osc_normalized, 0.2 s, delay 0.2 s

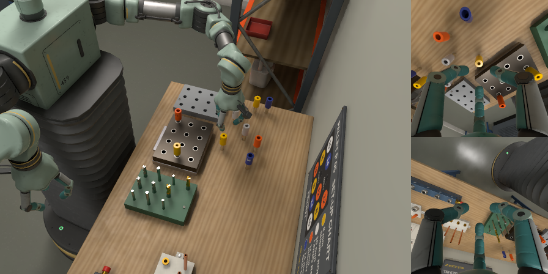R 281 -354 279, 0 0 -100, 0 100 0, 45, tips 0 -31 146, 26 15 146, -26 15 146. L 555 149 165, 0 0 -100, -7 -100 0, 45, tips 0 31 147, 27 -15 147, -26 -16 147. Base. Camera 753 -599 1041, -21 59 -78, 92 39 5

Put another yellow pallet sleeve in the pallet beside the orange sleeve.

[0.001, -0.003, -0.001, 0.000, 0.000, 0.000, 0.37, 0.000, 0.000, 0.000, 0.000, 0.000, 0.000, 0.000, 0.000, 0.000, -0.012, 0.009, -0.001, 0.000, 0.001, 0.008, 0.36, 0.000, 0.000, 0.000, 0.000, 0.000, 0.000, 0.000, 0.000, 0.000, 0.008, 0.003, -0.007]
